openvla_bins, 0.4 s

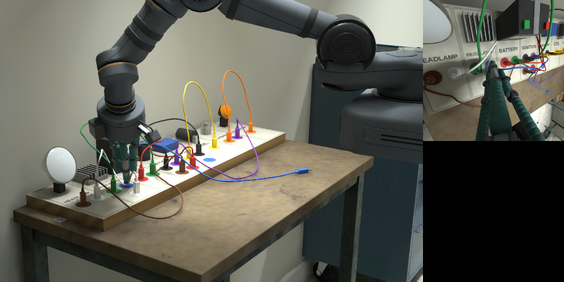R -196 66 1529, -3 71 70, -10 -70 71, 21. Base. Camera 585, 1 -96 -29

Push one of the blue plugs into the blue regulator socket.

128 125 129 128 128 128 43 128 128 128
